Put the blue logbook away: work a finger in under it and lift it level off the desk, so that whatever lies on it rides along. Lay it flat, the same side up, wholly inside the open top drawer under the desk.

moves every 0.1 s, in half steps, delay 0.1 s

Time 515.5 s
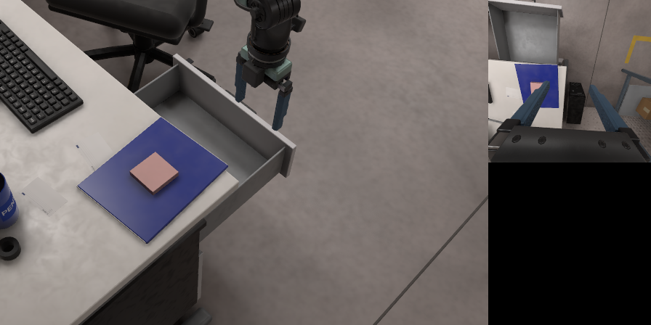C555 R524718428500600500573500431080e484660492

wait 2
R497504497497502503500
R491508492494508506500e511512505
R488512486493512510500e523522511
R484516485490516513500e530526512
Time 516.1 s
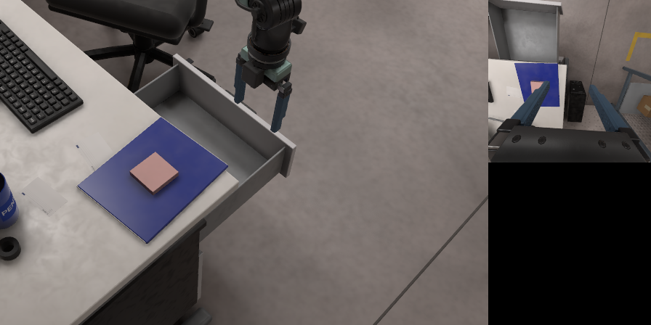C555 R523719427498600498571500429080e485661493

R478518485489520517500e534530516
R473518488486524520500e542534520
R470518494485528524500e547536526
R466516501486530526500e552534527
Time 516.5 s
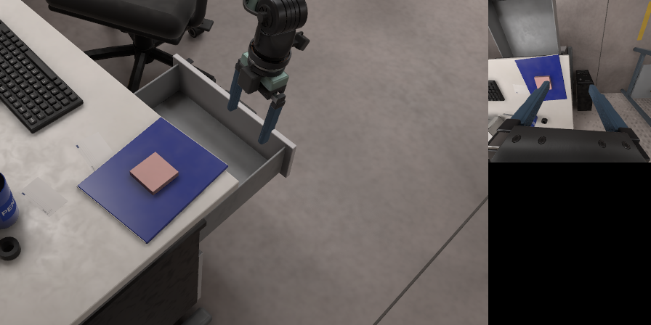C555 R518723424485598491559502420080e493667496

R466514509488532527500e553532528
R464512518488532527500e554530530
R465508525491530527500e553526531
R471504530492528526500e550522528
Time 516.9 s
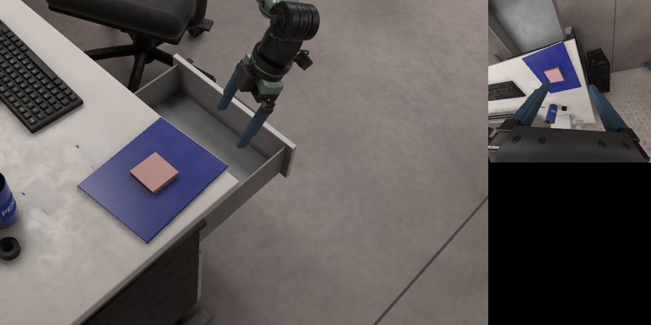C555 R511726426464592489538504408080e504674502

R475502532494524524500e544516526
R480500530496520521500e537512522
R484498526498516517500e529508516
R491498519497512511500e520506511
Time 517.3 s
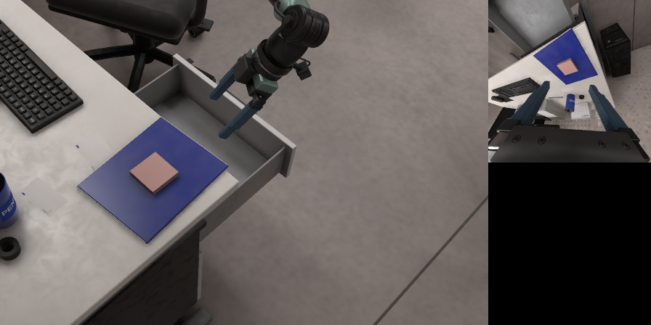C555 R505727433446584493519504402080e514678508

R495498511499506507500
hold
hold
R496502502496500499500
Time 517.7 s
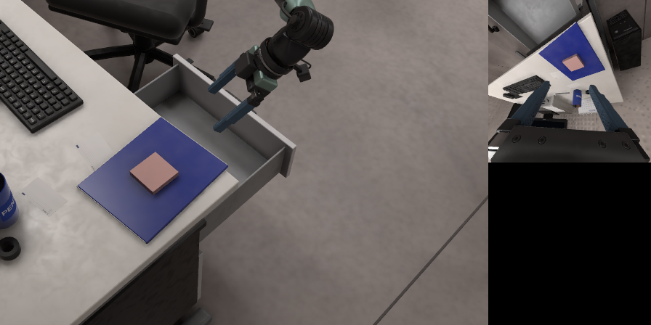C555 R504726436441581495514504401080e517679510

R493500502490500496500
R492498503484502496500
R487494502480502495500e620498554
R483492503477502495500e612488548
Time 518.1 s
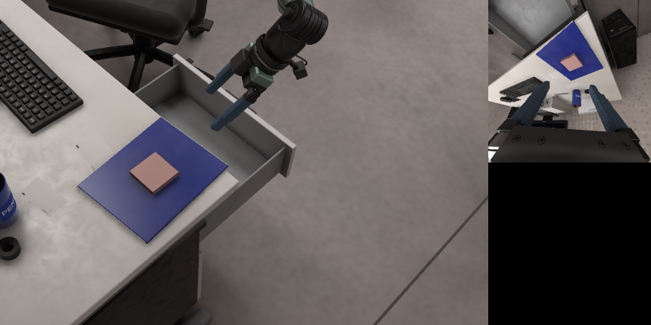C555 R502726436443582490513497401080e527681517

R478494509473502496500e593482550
R472494512469504495500
R471492513466504495500
R472492512464502494500
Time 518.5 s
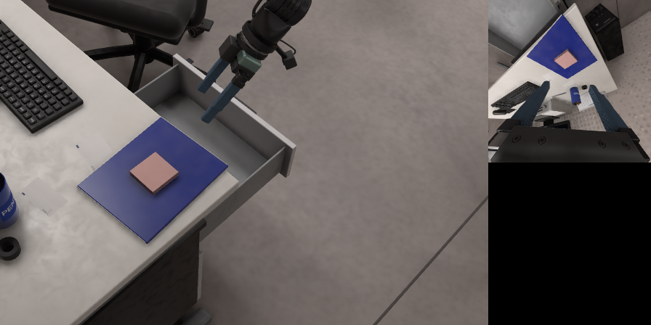C555 R498725438447581475510476403080e548677527

R473492511466502492500
R473490511467504494500
R472490509467504494500
R472490509466504492500
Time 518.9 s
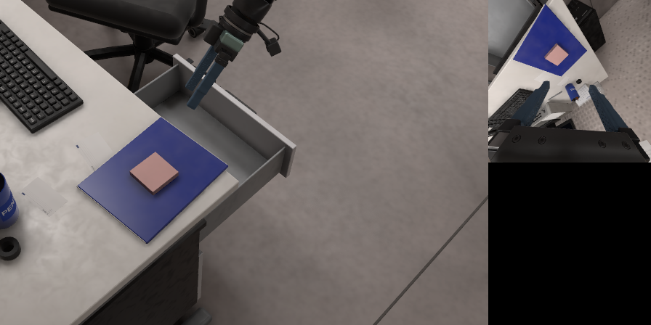C555 R492723440450574456506452413080e556673536

R473488511464502494500
R472488512464502494500
R472488512466504492500
R472488512466504492500
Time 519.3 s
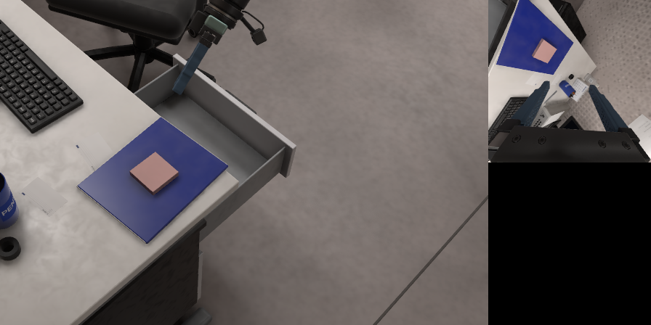C555 R486721442452564440502433426080e557671544

R472490512466502492500
R472490512466502492500
R473488513466504492500
R473486513466504492500
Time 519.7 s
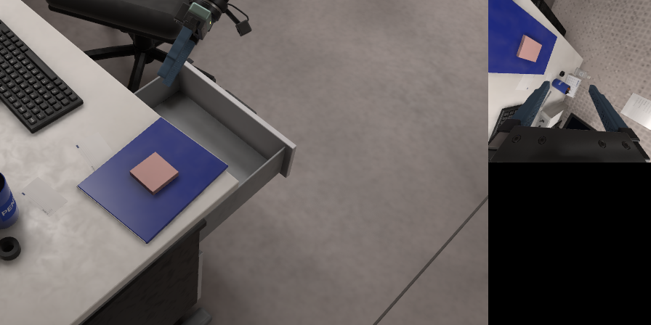C555 R480718445454549426496416446080e551670553

R472488512469502492500
R473490511472502492500
R480492509477502495500
R489494506486502498500
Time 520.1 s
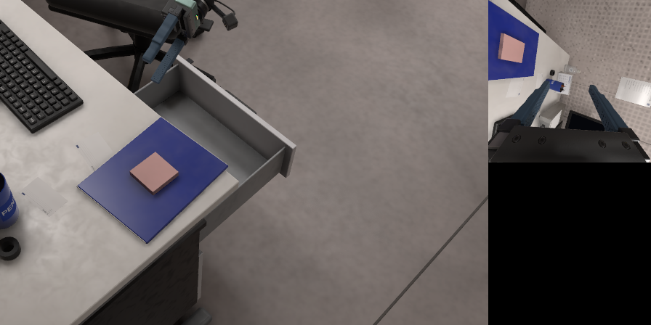C555 R473715448455531416489405471080e538669562

hold
R499500501
hold
hold
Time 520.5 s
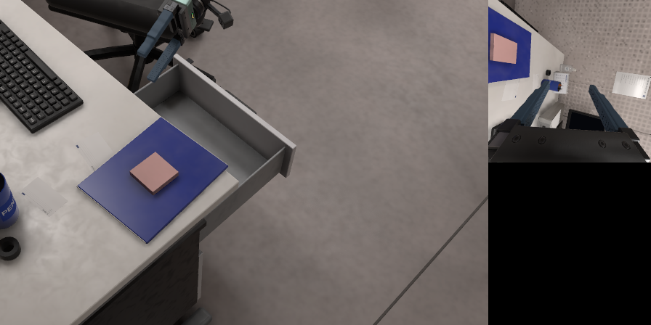C555 R472714449454526415488403477080e533668564

hold
R501508499e503508500
R501520499e503520500
R500532500e501532501
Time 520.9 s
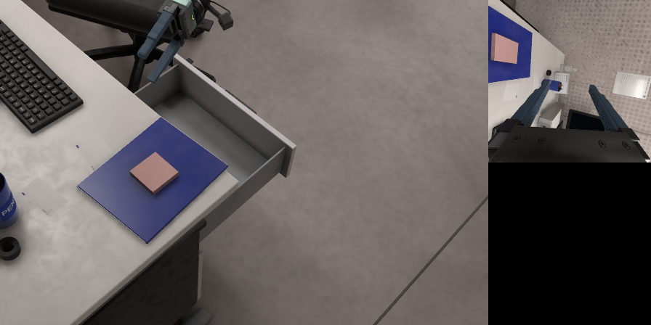C555 R472716449454526415488403477080e534669564

R500540500e500540500
R500550500e496544499
R500550500e496542499
R500544500e499540499
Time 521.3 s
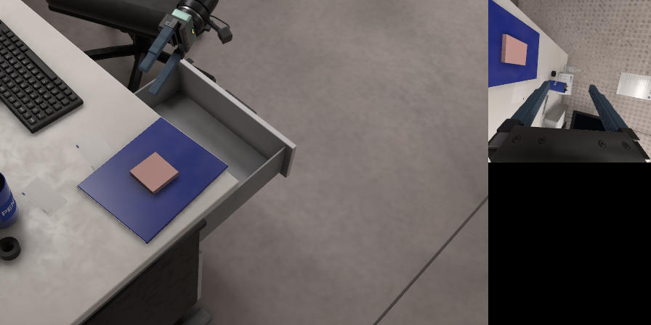C555 R472726449454526415488403477080e533677564

R500540500e500540500
R500540500e500540500
R500538500e501540501
R500540500e500540500
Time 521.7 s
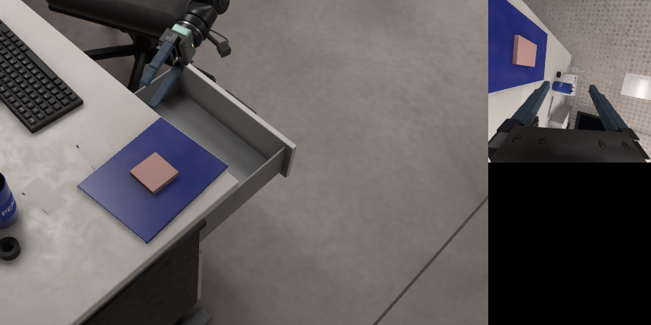C555 R472735449454526415488403477080e533686564

R500538500e501540501
R500540500e500540500
R500540500e500540500
R500540500e500540500
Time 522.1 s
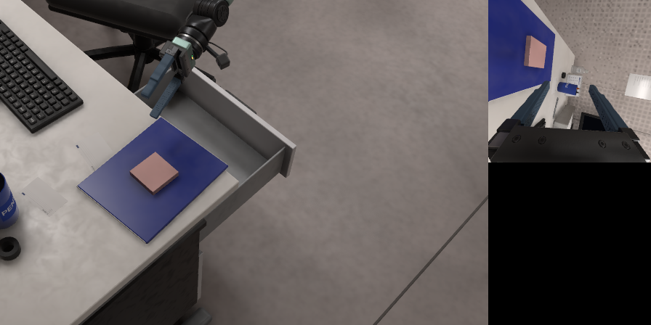C555 R472744449454526415488403477080e533695564

R500538500e500540500
R500538500e501540501
R500534500e504540501
R500522500e506532503
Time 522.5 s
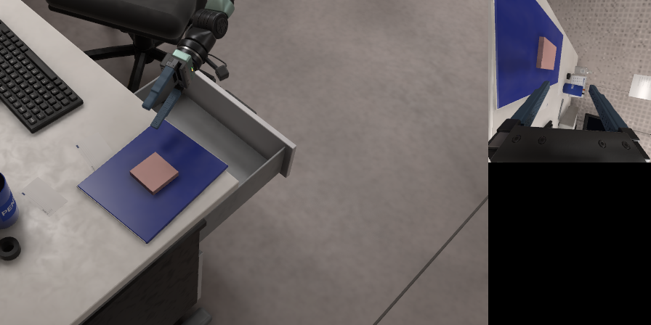C555 R472752449454526415488403477080e533704564

hold
hold
R500502500
hold
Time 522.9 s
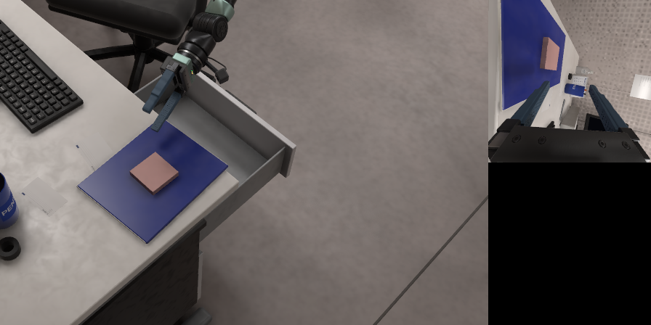C555 R472754449454526415488403477080e534708564

hold
R501514499
R503526494
R503534491500498500500
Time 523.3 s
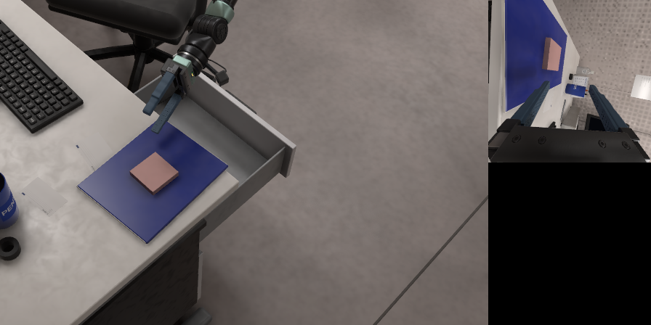C555 R472756449454526415488403477080e533708564

R504538493
R504528498
R506516506
R514508514
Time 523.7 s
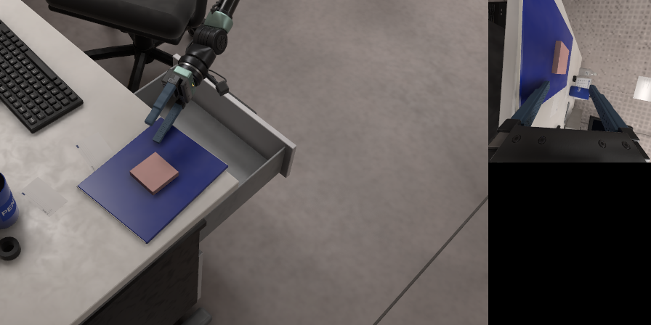C555 R472762447455525414488403478080e530710562

R523512525
R526508528
R526508530
R526508528
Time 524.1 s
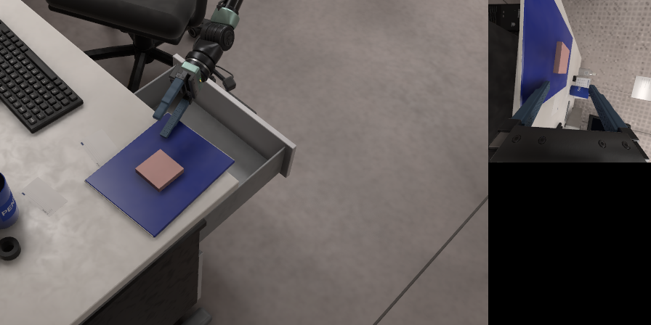C555 R476762451455525414489403478079e532708565

R523506525
R517500519500496500500
R513494518497490500465
R514488532493482502500
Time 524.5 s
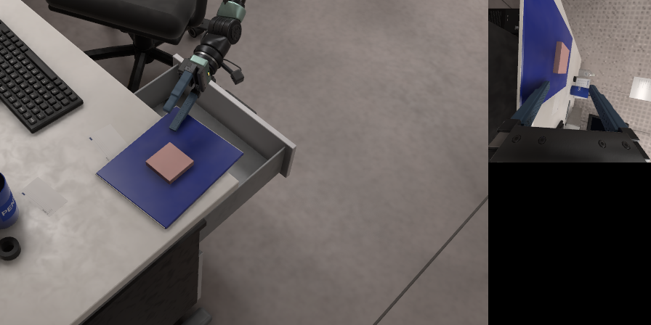C555 R481762457457524413489403478079e533705569

R518484550487478505500
R523490572486474506500
R525500581485472505500
R520518572485476505500
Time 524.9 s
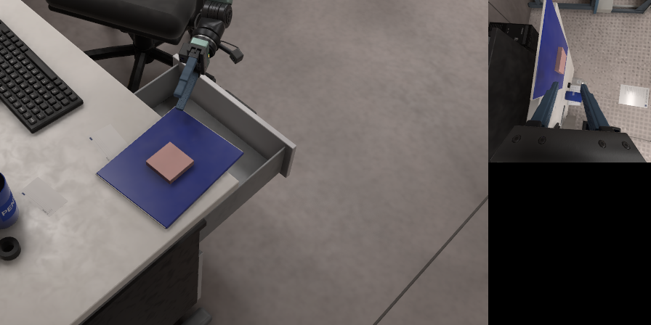C555 R486760469472515405495401485044e517696579

R515534553486480503500
R509536531490484502500
R505532515493490502500
R502520504
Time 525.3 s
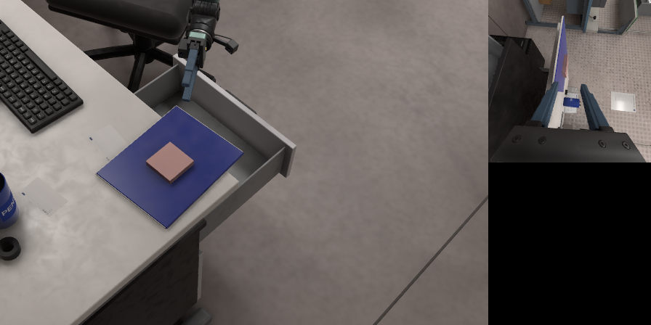C555 R488766480486506401499400494044e505695577

hold
R500500500
hold
R500502500500500500500
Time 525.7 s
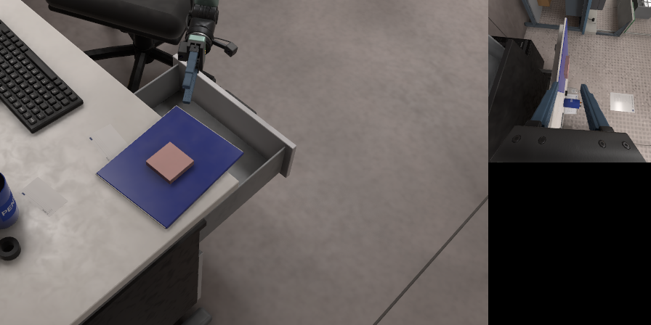C555 R489768480486505401499400495044e505697575

R498512496497498500500
R497522492496498502482
R494530483494500500500
R494532472494500500500
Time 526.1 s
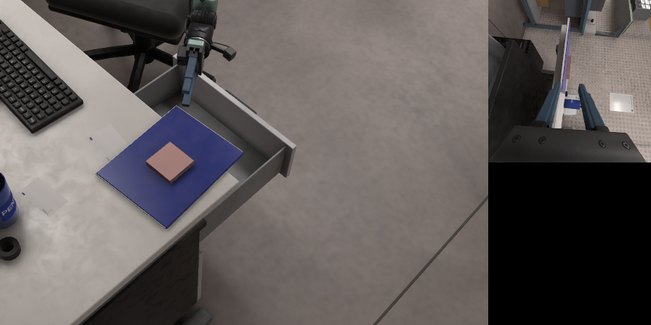C555 R488770479487503401500400497036e504699572

R495522459496498502500
R493510449
R495504451
R495502459
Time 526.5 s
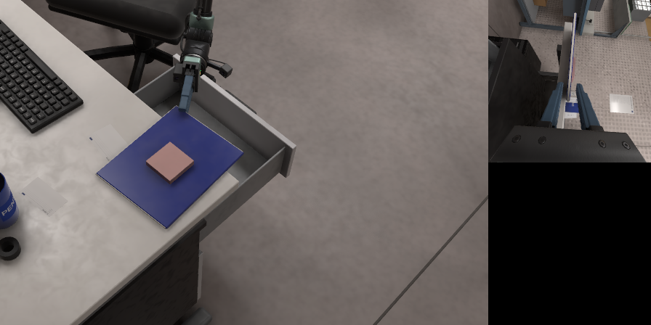C555 R487775469488500401500400500026e504706563

R496500472
R498500484
R498500493
hold
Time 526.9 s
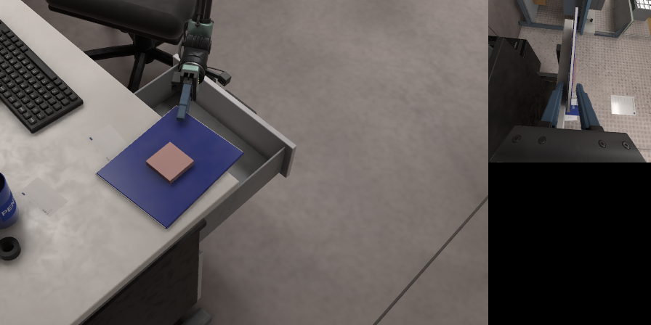C555 R486775464488500401500400500026e504708560

hold
R501500501500500500474
hold
hold
hold
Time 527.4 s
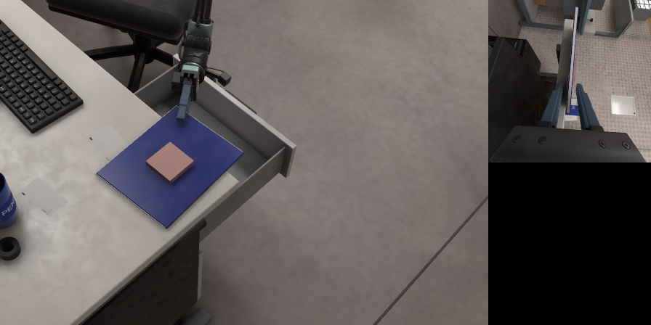C555 R486775464488500401500400500026e504708560

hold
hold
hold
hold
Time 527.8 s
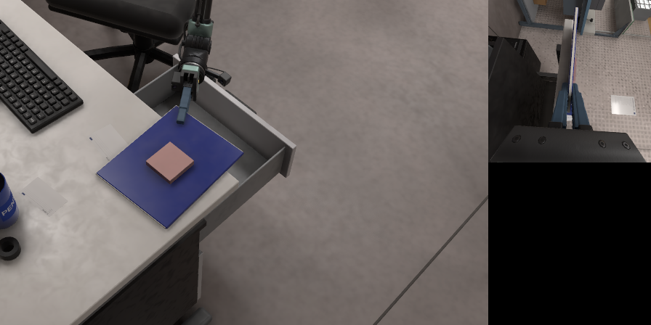C555 R486775464488500401500400500007e504708560

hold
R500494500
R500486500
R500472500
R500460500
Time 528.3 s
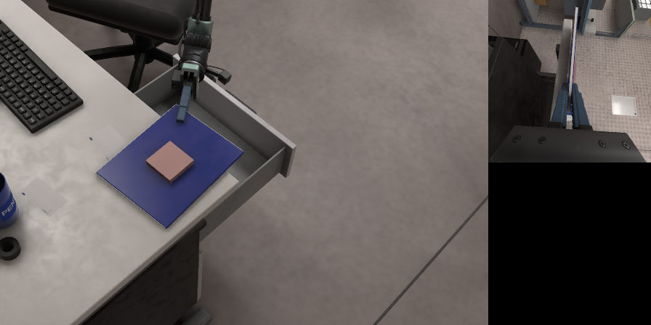C555 R486774464488502401500400498007e503707561

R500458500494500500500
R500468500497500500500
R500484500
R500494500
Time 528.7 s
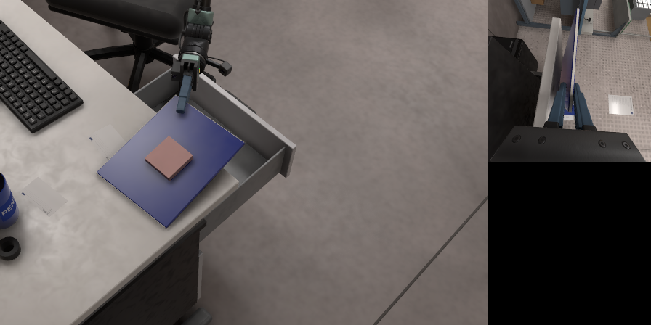C555 R486766464488501401500400499014e503703567

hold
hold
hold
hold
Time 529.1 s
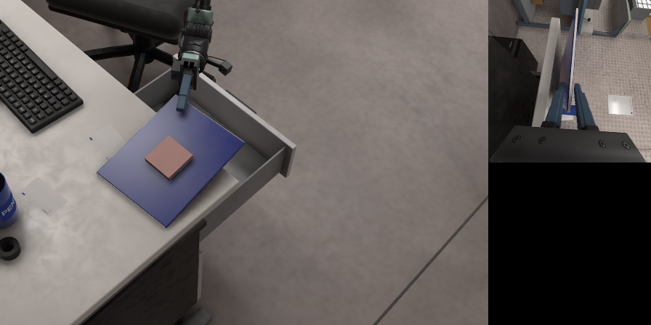C555 R486766464488500401500400500018e503702567

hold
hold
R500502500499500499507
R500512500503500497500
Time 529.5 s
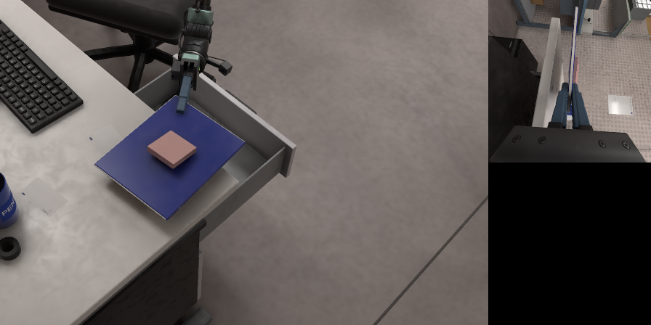C555 R486766464488501401500400499007e503702567

R500520500504500496500
R500524500506500494500
R500522500506500497500
R500514500504500498500
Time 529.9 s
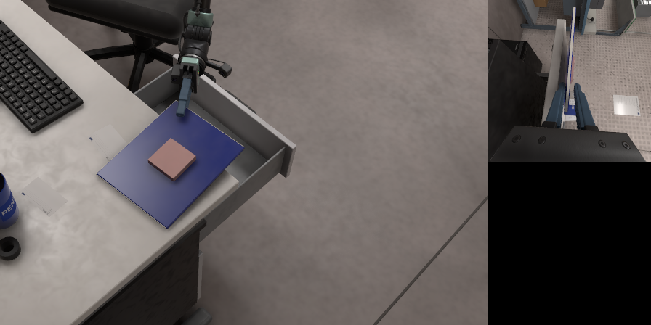C555 R486770464488504401497400496017e503703566

R500506500
hold
hold
R500500500500500500483
hold
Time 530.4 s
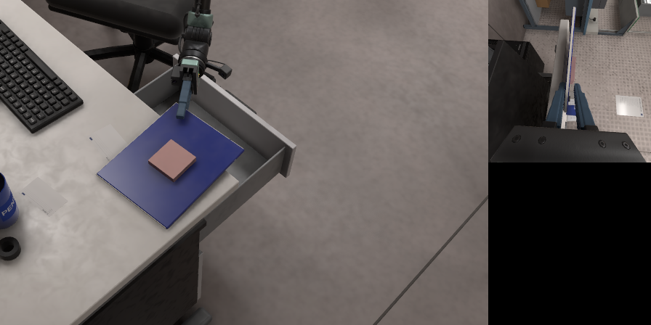C555 R486772464488506401496400495017e502704565

hold
hold
hold
R500496500499500501500
R500492500494500503500
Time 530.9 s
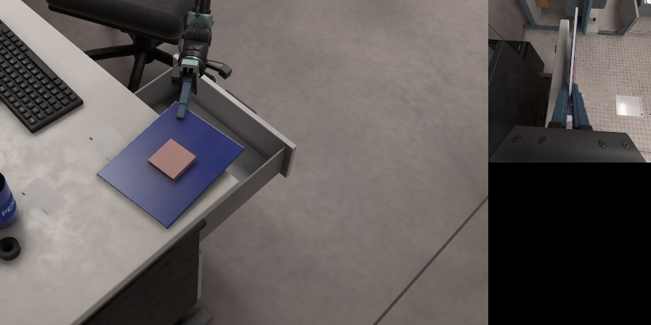C555 R486772464488506401496400495007e502704565

R500482500492500506500
R499476499492502506500
R500474500493500504500
R500476500
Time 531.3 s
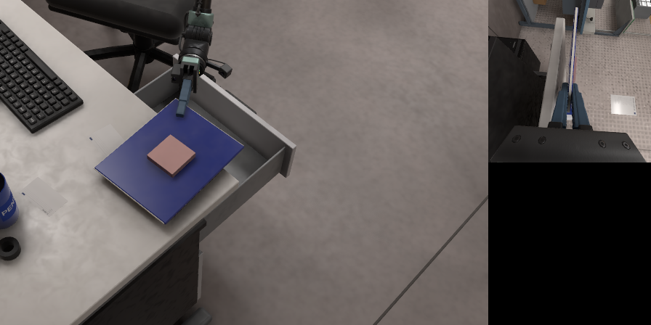C555 R486768464487502401500400498007e503704566

R500484500
hold
R500498500496500499500
hold
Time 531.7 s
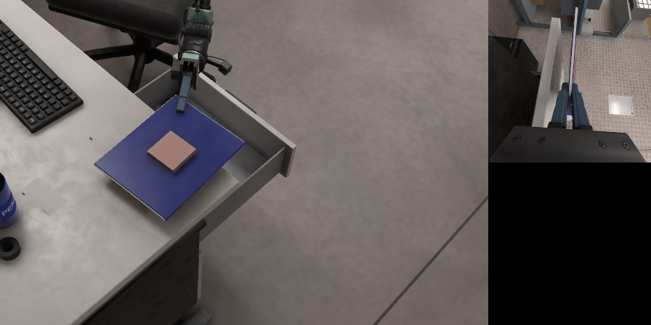C555 R486766464488501401500400499007e503702568

hold
R501498501499504501500
R503498506499510501500
R505498513497518500500
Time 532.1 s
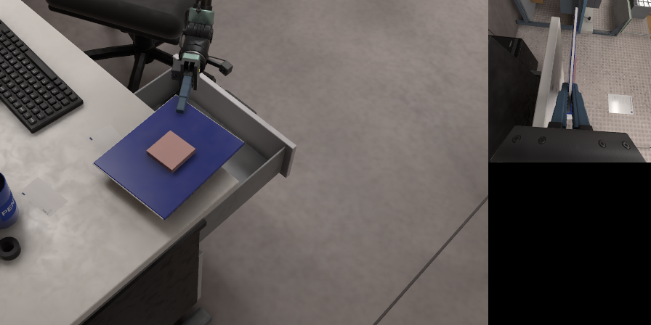C555 R486766464486501401500400499007e504702568

R505498518497524500500
R505498524497528500500
R506500528497532500500
R508498530497534500500
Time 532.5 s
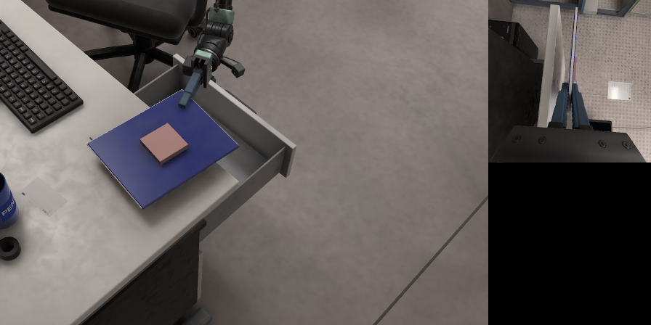C555 R487766469466500406500400500007e515703570

R508498530499534501500
R508498530499534501500
R506498528497534500500
R508498530497534500500
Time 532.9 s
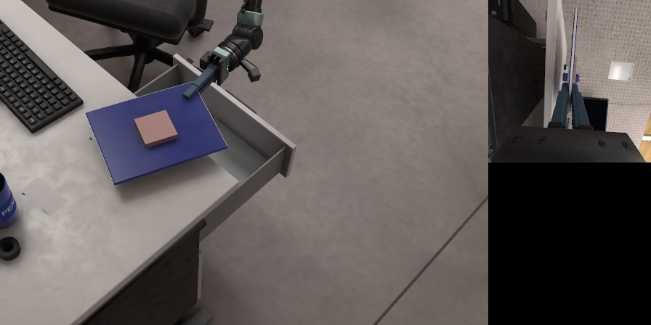C555 R489766475442500419499400500007e532704570

R509498531499534501500
R508498532499534501500
R508500532499534501500e545502476
R509500531499534501500
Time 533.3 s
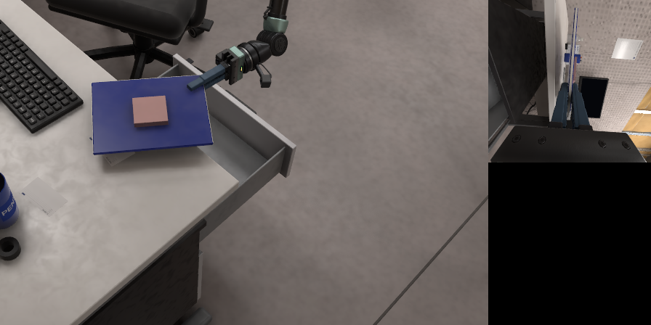C555 R490766483422500438499400500007e546704566

R511498532499534501500
R511498532499534501500
R511498535499534501500
R511498535499534501500
